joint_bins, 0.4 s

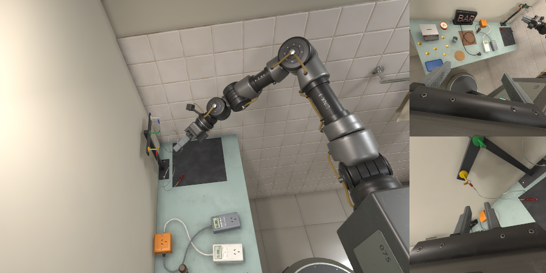R joints -19 115 -19 101 14 10 -18, 572 -554 272, 82 29 -49, -21 -64 -74, 28. L joints 16 123 32 142 -28 38 -13, 313 221 483, 35 -58 -73, -54 -76 35, 110. Torso joints 750. Base. Camera 465 38 1065, 0 -62 -79, -99 13 -11

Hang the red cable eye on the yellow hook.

139 129 116 133 130 128 126 66 129 128 128 127 128 129 129 255 127 128 128 128
